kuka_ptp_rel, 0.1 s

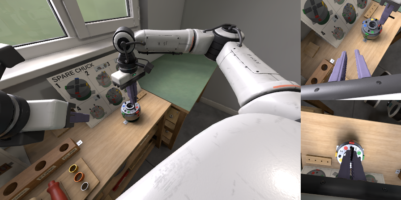R joints 100 40 -93 101 -82 91 -137, 462 -169 158, 2 1 -100, -31 95 1, 5. L joints 85 30 -62 131 -108 99 64, 407 35 242, 47 -27 -84, -50 -87 0, 23. Torso joints 313. Base. Camera 137 -46 504, 58 -39 -71, -56 -83 0

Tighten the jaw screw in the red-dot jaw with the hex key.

R: PTP_REL {A1 -0.02, A2 0.04, A3 -0.01, A4 0.02, A5 0.00, A6 -0.04, A7 -0.24}
R: GRIP(0.0)
